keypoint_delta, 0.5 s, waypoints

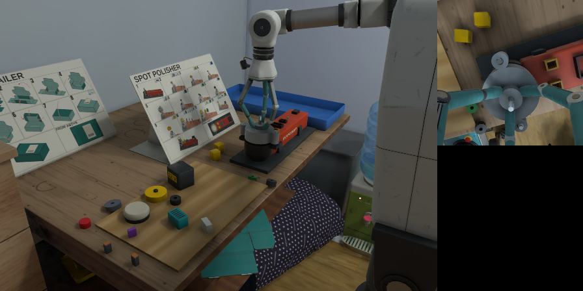R 128 421 1022, 0 100 0, 99 0 15, 27, tips 0 -18 199, 17 11 199, -18 10 199. Base. Camera 1297, 0 44 90, 100 0 0

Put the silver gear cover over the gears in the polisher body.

R500508500493499500508500502t500496500i504502500m496502500 B500500500
